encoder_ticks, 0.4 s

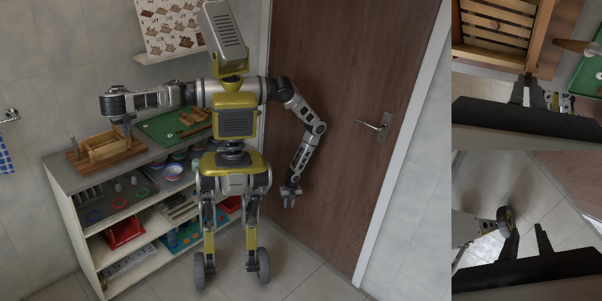R joints 16 45 -112 69 0 -23 106, 80 -331 466, 0 0 -100, 0 -100 0, 30. L joints 74 135 -88 132 92 -75 32, 137 480 940, 0 0 -100, 57 -82 0, 11. Torso joints 412. Base. Camera -1273 161 1743, 83 -9 -55, -11 -99 0
2230,2557,771,2837,2045,1792,3253,30,2891,3589,1043,3554,3096,1191,2407,11,412,0,0,2048

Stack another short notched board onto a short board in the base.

2230,2557,771,2837,2045,1792,3253,30,2887,3580,1010,3552,3072,1220,2413,0,412,0,0,2048
